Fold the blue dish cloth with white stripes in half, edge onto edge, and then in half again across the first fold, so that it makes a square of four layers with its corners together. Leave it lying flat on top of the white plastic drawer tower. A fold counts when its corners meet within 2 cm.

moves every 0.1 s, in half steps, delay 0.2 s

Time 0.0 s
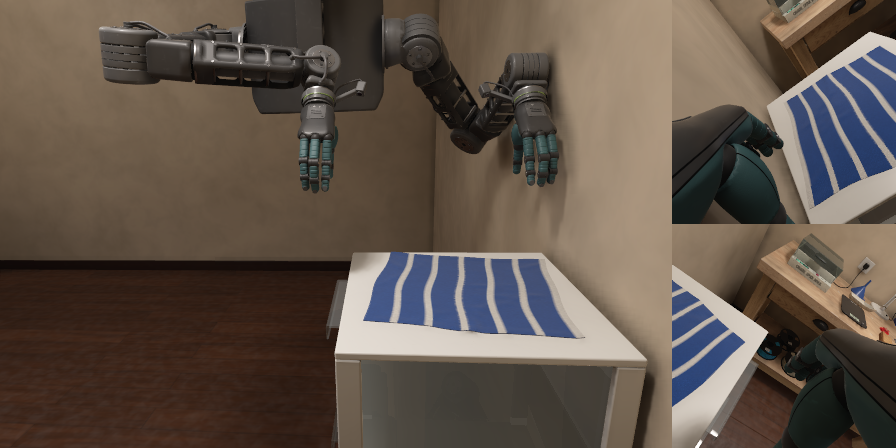C517 R492539458500600500490500401096t515488623i521606624m504606625r487607622e405480473 L591540469501600500510500600096t515512623i521394624m504394625r487393622e595530575

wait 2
Li501500500r500511501
Li502500500m501500500r500542494
Lm502500500r502564467
Li502500500r503553448
Lr503526454
Lr501503475
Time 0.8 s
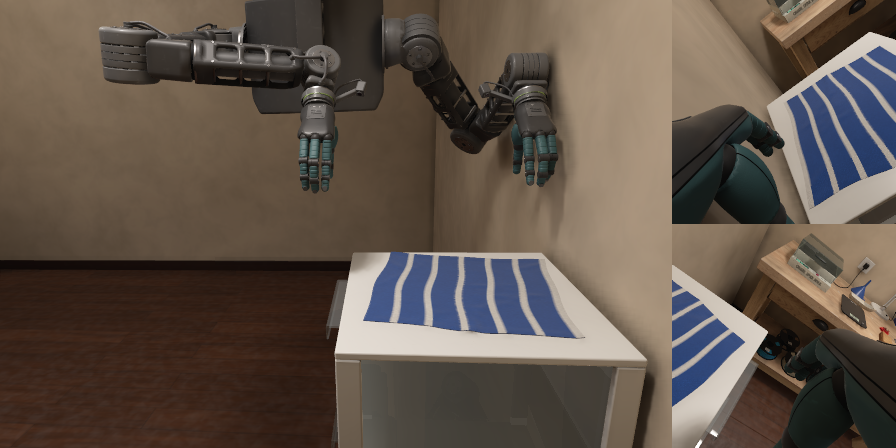C517 R492539458500600500490500401096t515488623i521606624m504606625r487607622e405480473 L591540469500600500510500600096t515512623i523395624m505394625r488435615e595530575

Lr500500491
Lr500499496
Lr500500498
Ri501500500r500489501
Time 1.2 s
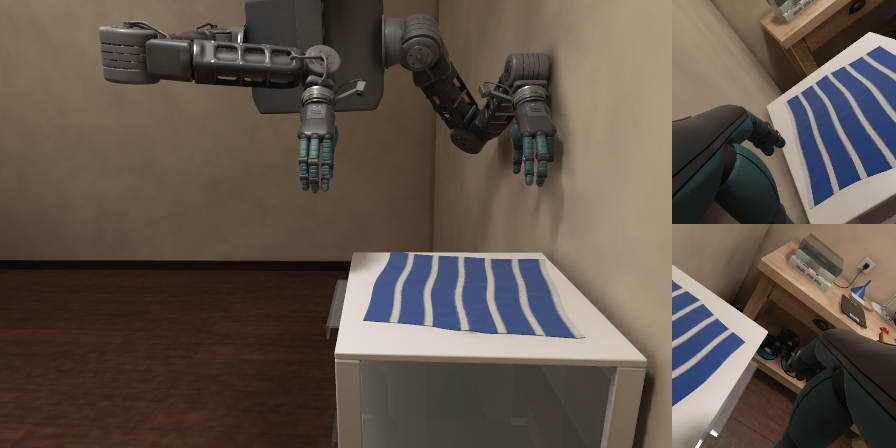C517 R492539458500600500490500401096t515488623i521606624m504606625r487607622e405480473 L591540469500600500510500600096t515512623i524395624m506394625r490460568e595530575

Ri502500500m501500500r500458494
Rm502500500r502436467
Rm502500500r503447447
Ri501500500r502475456
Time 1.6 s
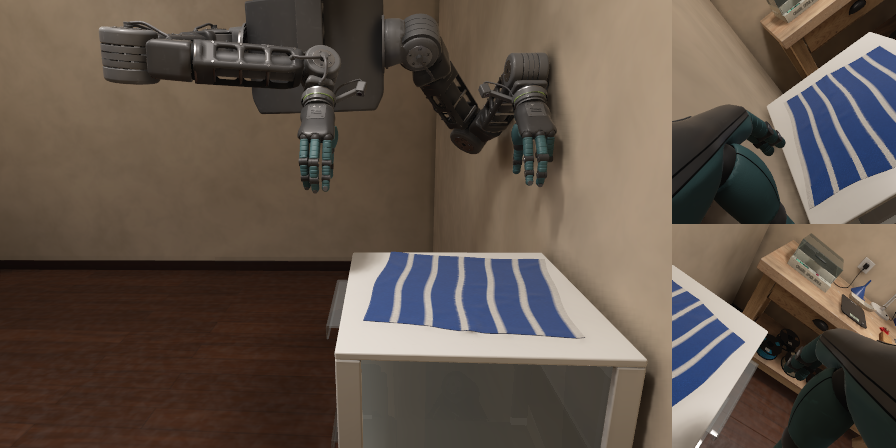C517 R492539458500600500490500401096t515488623i522605624m504606625r487579621e405480473 L591540469500600500510500600096t515512623i524395624m506394625r490460566e595530575

Rr501496477
Rr500499493
Rt500501500i500499500m500499500r500500495 Lt500499500i500501500m500501500
R496502499500502500500t500512501i500485501m500488500r500501496 L491504495499502502500t500488501i500515501m500512500
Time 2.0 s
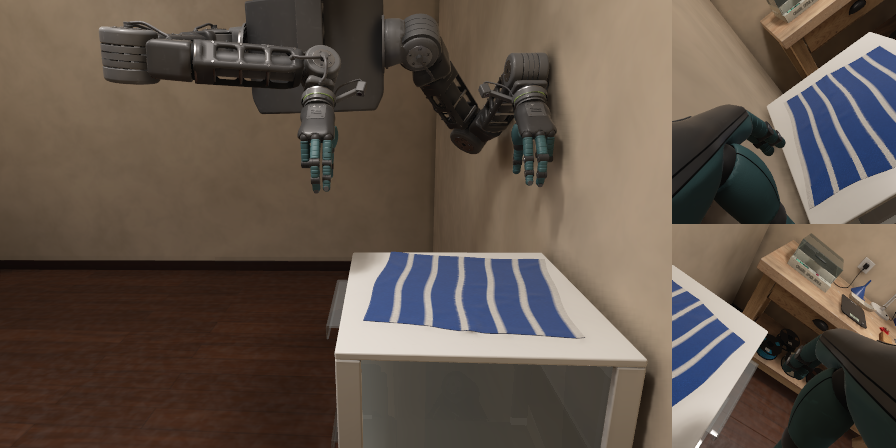C517 R492539458500600500490500401096t515488623i524605624m506606625r490540571e405480473 L591540469500600500510500600096t515512623i524395624m506394625r490460566e595530575

R491504495500504500500i500485501 L475510488496506505500
R482508490500506500500t500514501i500487500m500488500 L455516475491510508500t500486501i500513500m500512500
R475510486500510500500t500512500i500489500m500488500 L439520466488514511500t500488500i500511500m500512500
R472512483500512500500t500513500i500488500m500488500 L428522456487516515500t500487500i500512500m500512500
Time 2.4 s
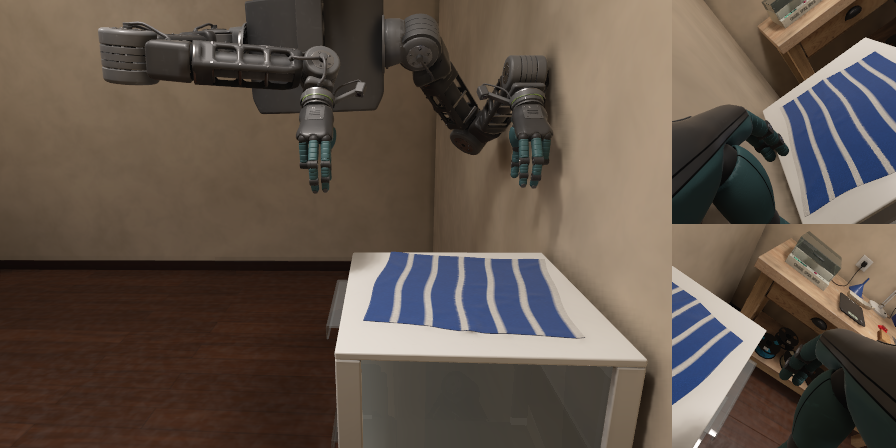C517 R491539457500600500488500401080t515499624i524591625m506596625r490540566e404480473 L588542468498600498513502599080t515501624i524408625m506404625r490460566e595530575

R471514480500514500500t500513500i500488500m500488500 L422520448485516514500t500487500i500512500m500512500
R467516479500516500500t500505500i500495500m500490500 L419518443483516514500t500495500i500505500m500510500
R464518480500516500500t500503500i500497500m500495500 L418516440483516514500t500497500i500503500m500505500
R466518481500514500500t500503500m500496500 L421516437485514514500t500497500m500504500
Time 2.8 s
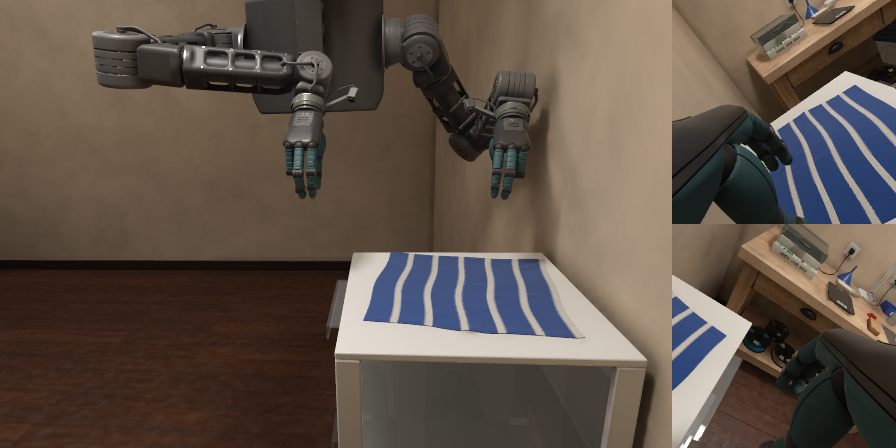C517 R485542453500600501479501402052t515513624i524578625m506582625r490540566e401482474 L572546458488599489523514596051t515487624i524422625m506418625r490460566e593534570

R467518479500514500500 L422514435486512512500
R467520479500514500500i500498500m500497500e483502507 L423512433486512510500i500502500m500502500
R466520481500516500500t500507499i500495499m500495499r500500498 L425512432487512508500t500493499i500505499m500504499r500500498
R467520479500516500500t500501500i501500500m501500500r500499500 L426514430489510507500t500499500i500501500m501500500r499500500
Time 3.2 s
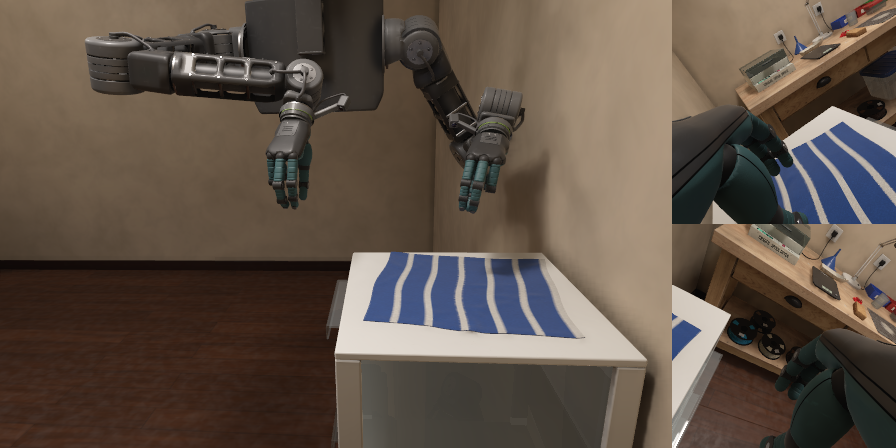C517 R478546449500600501468501405045t515516624i524577625m506577625r490540566e396484476 L555549444478596480531526592045t515484624i524423625m506424625r490460566e591540560

R467520479500514500500i500501500m500501500r500500501 L426514428492510504500i500499500r500500501
R466522481500514500500r500500501 L426514428493510502500r500500501e465524420
R466522481500514500500m500501500 L426514428494510500500m500499500
R466524481500514500500 L426516428496510501500
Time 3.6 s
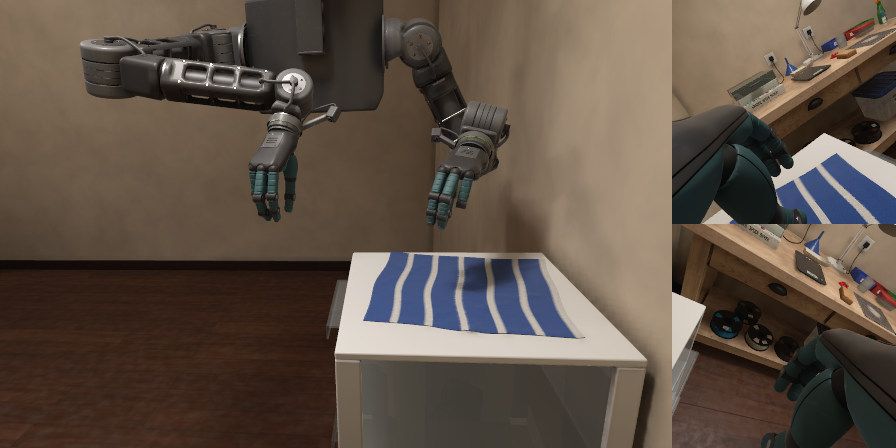C517 R471550445500600501458501409042t515518624i524576625m506575625r490540566e393485478 L540552429473593476537533587042t515482624i524425625m507424625r490460566e587545545

R466524481500514500500 L426516428499508497500
R469524480500516500500 L424516428499508496500
R467524479500516500500 L424518430502510494500
R466526481500514500500e489506507 L423522432502512492500
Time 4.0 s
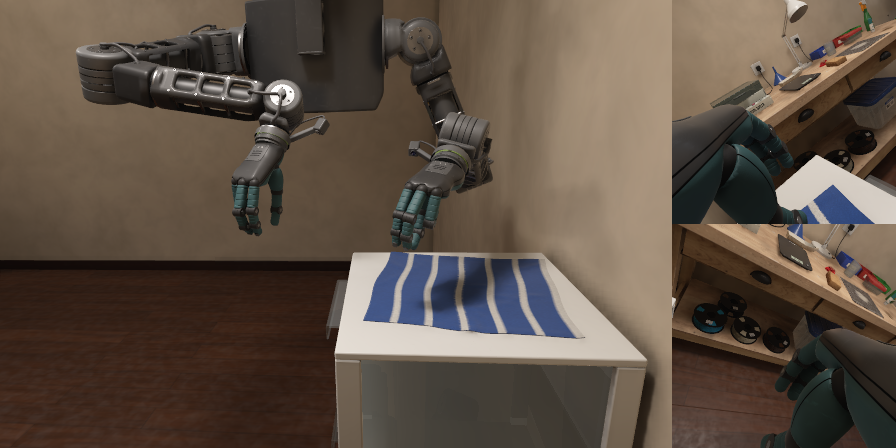C517 R464555441500600501449501414043t515518624i524576625m506576625r490540566e390487480 L525556414472593476542534584043t515482624i524424625m507424625r490460566e579548527

R466526481500514500500e489506507 L423522433504510489500
R465528478498516499500e492506506 L419526437507510485500
R463530478500516500500 L417528438509512484500
R463532478500516500500 L418530442512514481500e447456408
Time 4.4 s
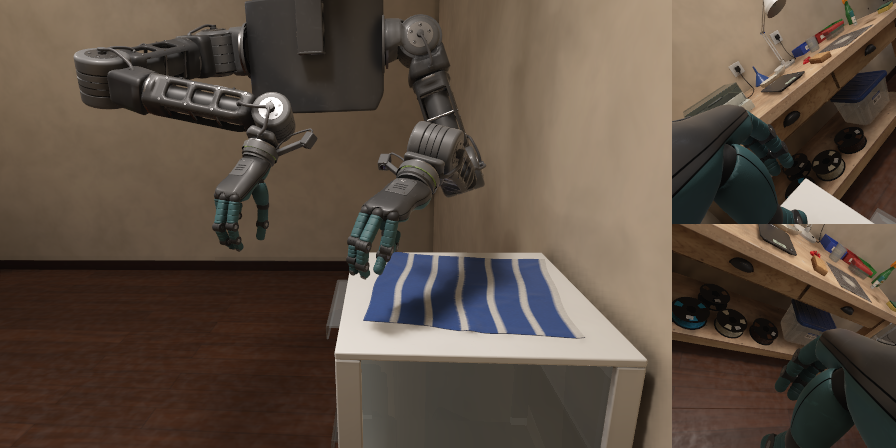C517 R457561437500600501440501420043t515518624i524576625m506576625r490540566e387489481 L509560400477595481551529581043t515482624i524424625m507424625r490460566e569547509

R463534478500516500500 L420532449514516477500e464438401
R466532481500516500500 L432532462514514477500e472434409
R472526483500514500500 L450530474512512481500e472440428
R479520487498510499500 L462524486511510485500e469456452
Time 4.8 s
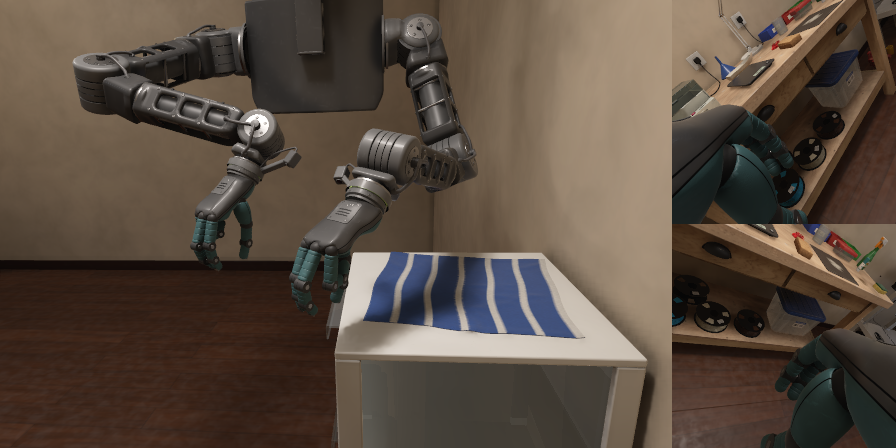C517 R449568432500600501431501428043t515518624i524576625m506576625r490540566e386492483 L492567388490599492562513577043t515482624i524424625m507424625r490460566e558537489

R484516491500506500500 L473516492508506488500e470470469
R491510495500504500500 L484510497504504493500
L494504500
R500500500
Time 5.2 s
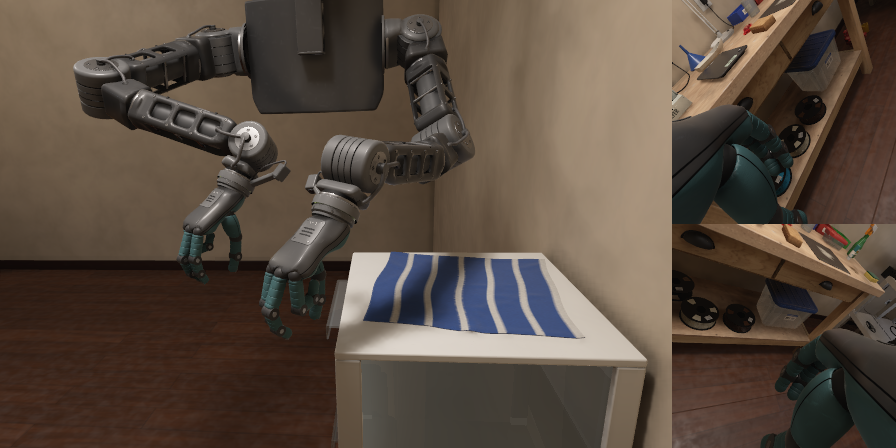C517 R445572430500600501426501433043t515518624i524576625m506576625r490540566e385494483 L485571386500600500567500574043t515482624i524424625m507424625r490460566e552528478

hold
hold
hold
B500500501
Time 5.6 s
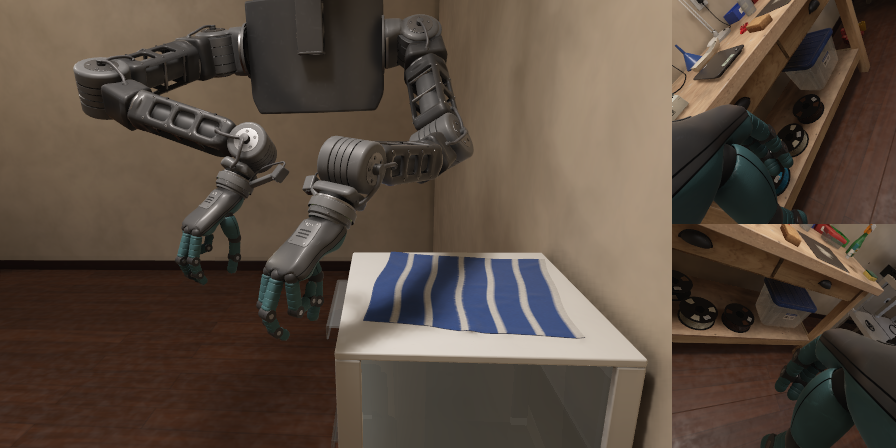C517 R444572430500600501426501433043t515518624i524576625m506576625r490540566e385494483 L485572386500600500568500573043t515482624i524424625m507424625r490460566e551527477

B499500508
B498500520
B496500534
B494500547
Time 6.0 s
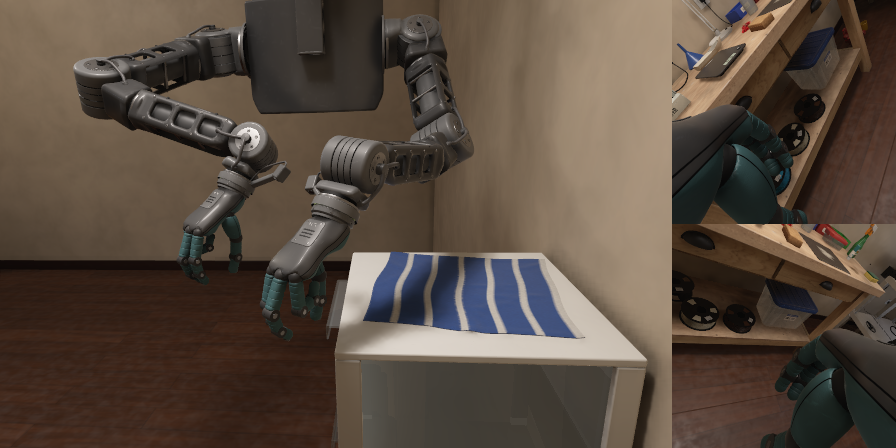C517 R446572429500600501427501432043t515518624i524576625m506576625r490540566e386494483 L487572386500600500567500574043t515482624i524424625m507424625r490460566e551527478

B492500558
B492501567
B492501574
L503500499 B491501578
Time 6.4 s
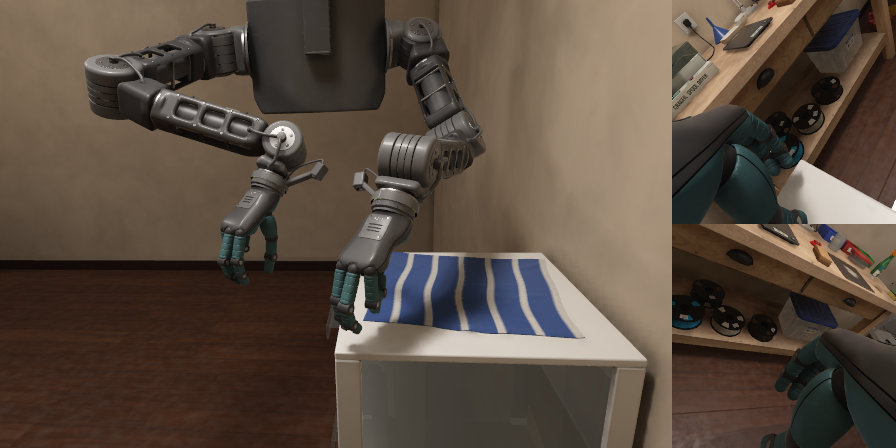C517 R465572427500600501437501422043t515518624i524576625m506576625r490540566e396494473 L511572390500600500555500583043t515482624i524424625m507424625r490460566e561527489

B491502578
B492503576
B493503572
B493503565
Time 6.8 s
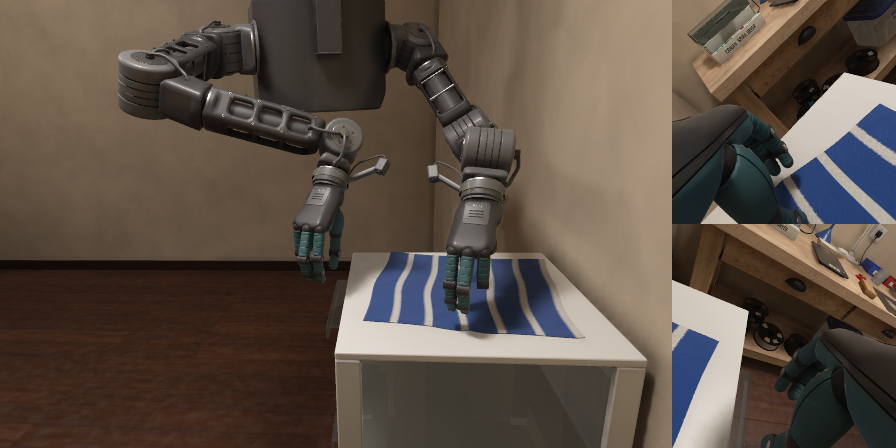C517 R495572429500600501456501410043t515518624i524576625m506576625r490540566e417494458 L549572403500600500536500593043t515482624i524424625m507424625r490460566e574527510

B494503556
B496502545
B498502532
B499501518
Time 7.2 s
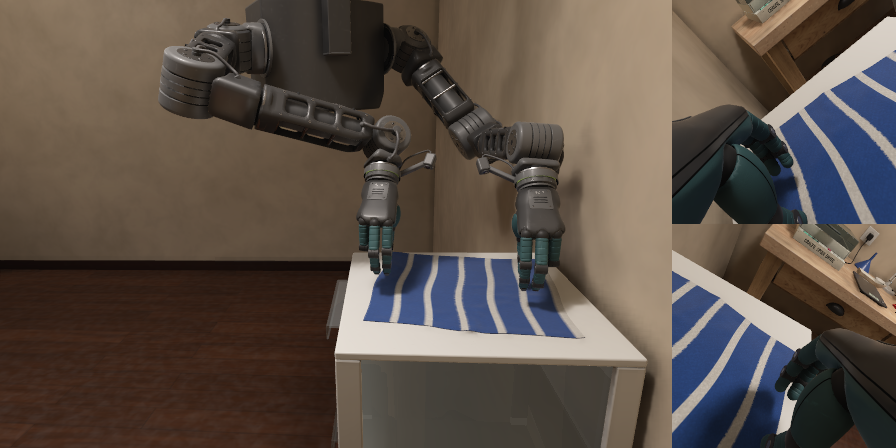C517 R519572435500600501473501404043t515518624i524576625m506576625r490540566e438494449 L577572419500600500518500598043t515482624i524424625m507424625r490460566e583527530

hold
hold
hold
hold
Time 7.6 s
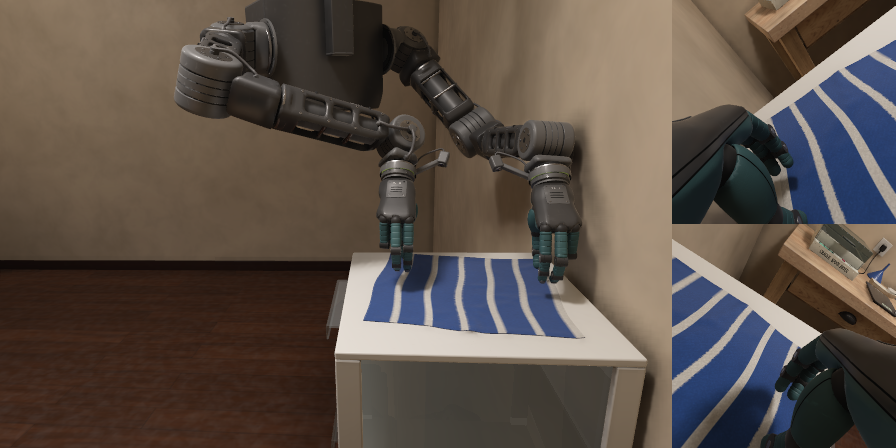C517 R525572437500600501478501402043t515518624i524576625m506576625r490540566e446494447 L584572424500600500513500599043t515482624i524424625m507424625r490460566e585527537

hold
hold
hold
hold
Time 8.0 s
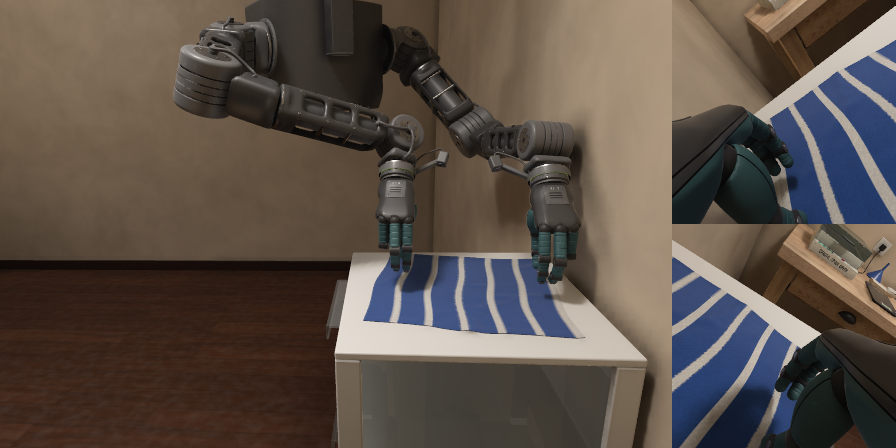C517 R525572437500600501478501403043t515518624i524576625m506576625r490540566e446494447 L583572424500600500514500599043t515482624i524424625m507424625r490460566e585527537

R496508501 L499508497
R486528504500502500500 L495524494500502500500
R483540507 L494536494500504500500
R488540505500502500500 L497536497
R497530501 L500526500
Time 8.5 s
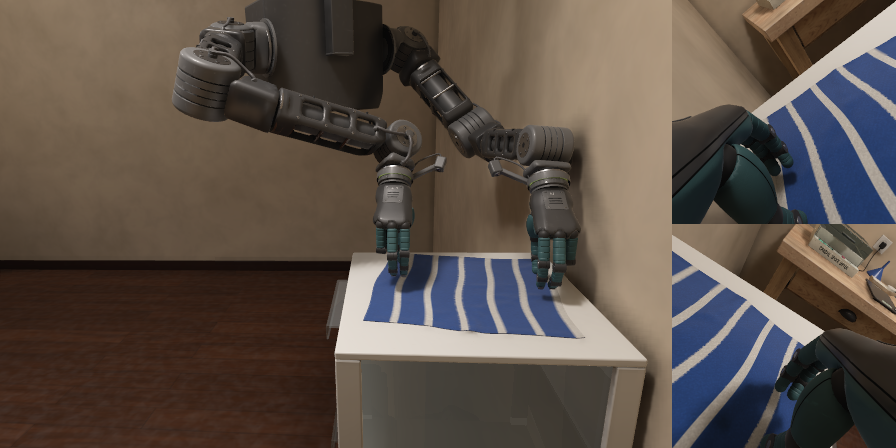C517 R523575437500600501477501403043t515518624i524576625m506576625r490540566e445495447 L583575423500600500515500599043t515482624i524424625m507424625r490460566e584527536

R500520500 L500518500
R499512502 L501518503
R497514503 L501516504i500498500
R497512503m500502501 L500514506
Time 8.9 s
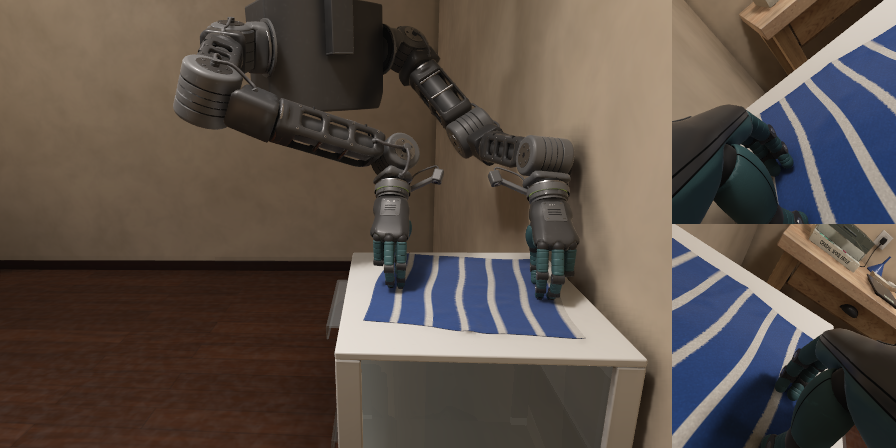C517 R523580437500600500476500403043t514517624i523575625m506575625r490540566e445498448 L583578422500600500515500599044t515484624i524425625m506424625r490460566e583527536

Ri501502501 Li500497501
R496510505 Lt499498500m500498501
Rt502501500 Li500497501
Ri501503500 Lt500498500
Rm500503501 Lt500498500i500496501
Li500496500
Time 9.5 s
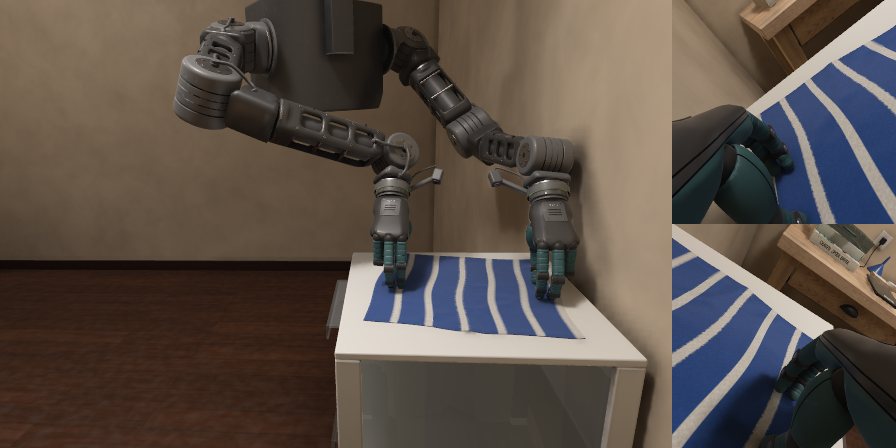C517 R523580437500600500476500403043t515517624i524575625m506575625r490540566e445498448 L582578422500600500515500599043t515483624i523425625m506424625r490460566e582527535

Rt501505500i500496500m500496500 L500514506t500494500i500504500m500504500
R497510503t500505500 L500512506i500505500m500505500
hold
Rt500504500i500496500m500496500 Lt500495500i500505500m500505500
Rt500504500i500496500m500496500 Lt500496500i500506500m500505500
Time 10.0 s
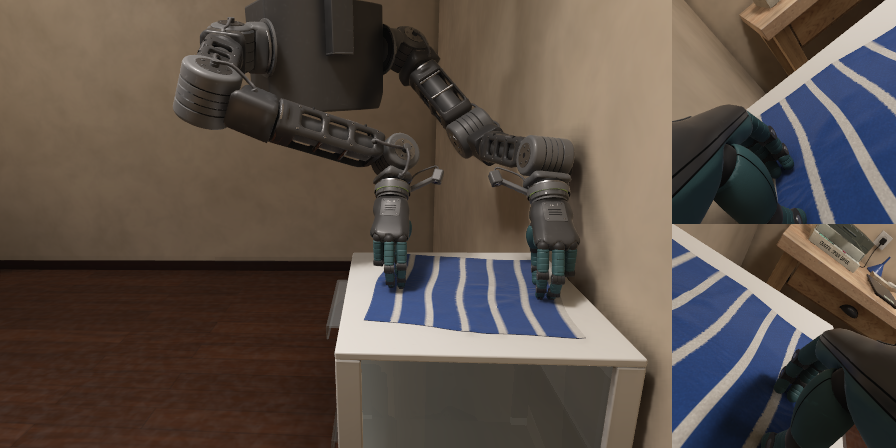C517 R523580437500600500476500403038t515520624i524573625m506573625r490540566e445498448 L583578422500600500515500599037t515480624i523428626m506428625r490460566e582527535

Ri500496500m500496500 Lt500496500m500505500
Rt500504500i500496500m500496500 L499514508t500495500i500506500m500505500
Rt500505500i500496500m500496500 Lt500495500i500506500m500505500
Ri500496500m500496500 Lt500495500i500506500m500505500
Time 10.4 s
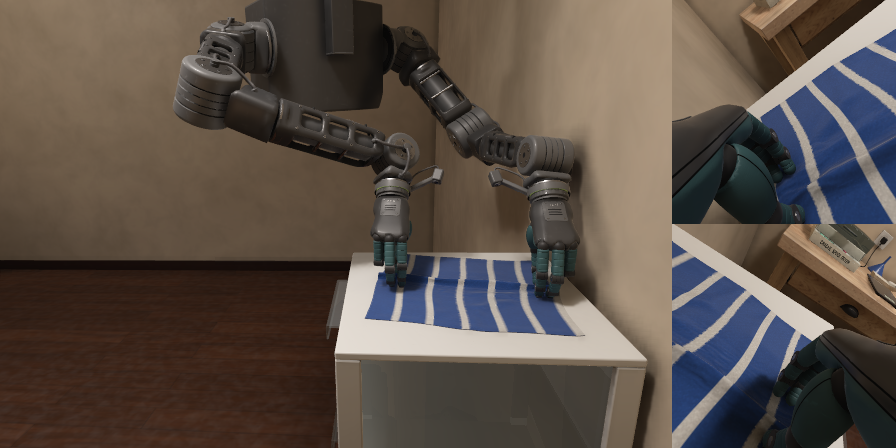C517 R523580437500600500476500403031t515522624i524569625m506568625r490540566e445498448 L583578422500600500515500599029t515477625i524433626m506433625r490460566e582527535

Rt501500500i500496500m500496500 Lt500494500i500506500m500505500
Ri500496500m500496500 Lt500494500i500506500m500505500
Ri500496500m500496500 Lt500494500i500506500m500505500
Ri500496500m500496500 Lt500494500i500506500m500505500
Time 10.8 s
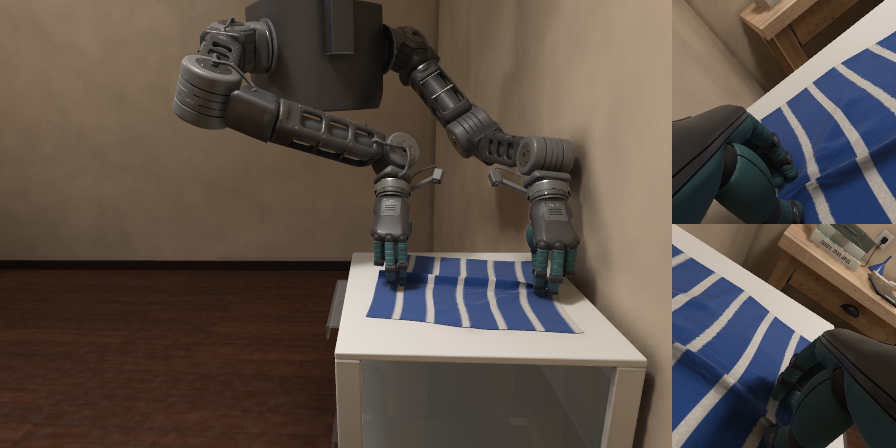C517 R523580437501600500477501403025t514524624i524564625m506564625r490540566e445498448 L583578422500600500515500599018t515473625i524440626m506439625r490460566e583527535

Ri500496500m500496500 L500512506t500493500i500506500m500505500
Ri500496500m500496500 Lt500493500i500506500m500505500
Rt500499500i500497500m500496500 Lt500492499i500506499m500505500
Ri500497500m500496500 Lt500497499i500506499m500505500
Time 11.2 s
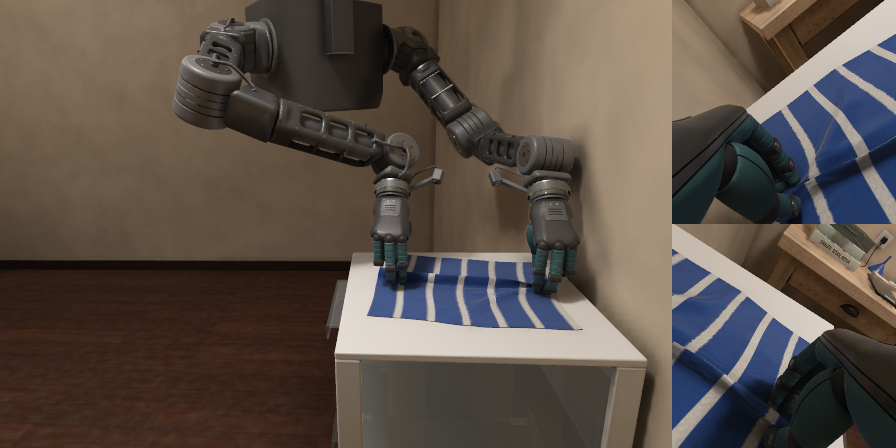C517 R523580437500600500476500403020t515524624i524559625m506559625r490540566e445498448 L583578422500600500515500599007t515468625i524447626m506445625r490460566e583527535

Ri500497500m500496500 Lm500506500
Ri500497501m500496501 Lt501492498i499503499m499503499
Ri500497501m500496501 Lt502479493i497507497m499507495r500500498
Ri500496500m500496500 Lt504467487i495512495m498511492r500500497
